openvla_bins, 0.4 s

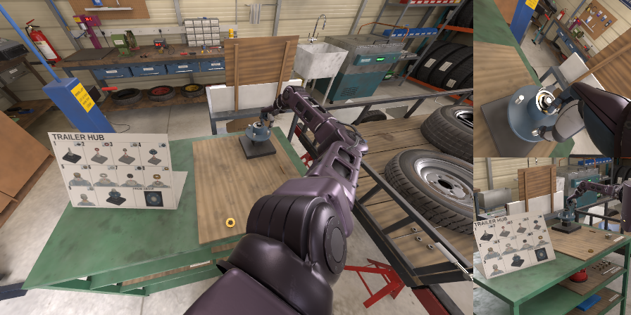R 135 -153 740, 0 68 73, -61 -58 54, 16, tips 13 15 104, 15 51 103, 6 37 62, -8 34 55, -18 33 50. Base. Head -57 47. Camera 1464, 0 -68 -73

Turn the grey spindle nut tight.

134 134 124 128 128 128 54 128 130 128 126 137 130 128 128 128 128 128 128 128 128 128 128 128 128 128 128
